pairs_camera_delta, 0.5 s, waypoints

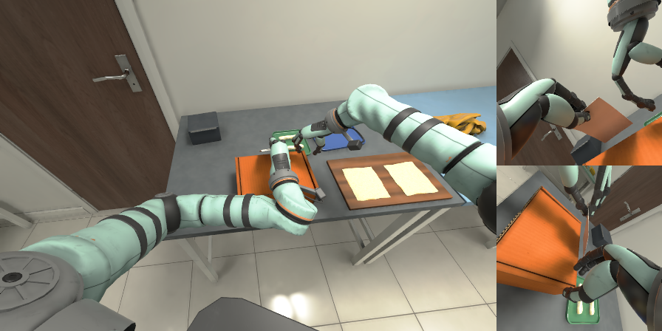R 178 -45 605, 8 57 82, -94 -23 25, 34, tips 13 16 105, 18 62 106, 3 63 105. L 74 -45 542, -5 -24 97, 18 95 25, 0, tips 13 -33 104, 18 -41 105, 4 -43 105. Base. Head 20 42. Camera 1361, -5 -65 -76

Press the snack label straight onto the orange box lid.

R: position x=+0 y=+0 z=+0 rotation rx=+0.0 ry=+0.1 rz=+0.0 grip=-1 thumb thumb_x=+0 thumb_y=+0 thumb_z=+0 index index_x=+0 index_y=-1 index_z=+0 middle middle_x=+0 middle_y=+0 middle_z=+0 | L: position x=+4 y=+43 z=+12 rotation rx=-3.9 ry=+0.1 rz=+0.2 thumb thumb_x=+1 thumb_y=-10 thumb_z=-4 index index_x=-1 index_y=+7 index_z=-3 middle middle_x=-1 middle_y=+3 middle_z=-2 | base forward=+0 left=+0 turn_left=-0.1 | head pan=+0.0 tilt=-0.1
